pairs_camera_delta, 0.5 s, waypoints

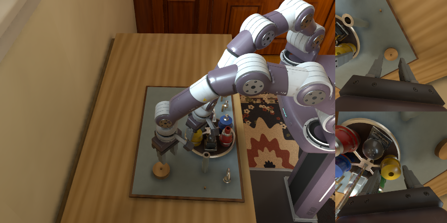R 112 82 1227, -9 55 83, -74 52 -42, 62. L 1 156 1078, 3 66 75, -74 52 -43, 44. Base. Camera 1873, -3 -66 -75

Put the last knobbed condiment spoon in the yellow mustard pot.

R: position x=-1 y=-36 z=-24 rotation rx=-0.4 ry=+2.2 rz=+1.7 | L: position x=+0 y=-1 z=+0 rotation rx=-0.1 ry=-0.1 rz=+0.0 | base forward=+0 left=+0 turn_left=+0.0
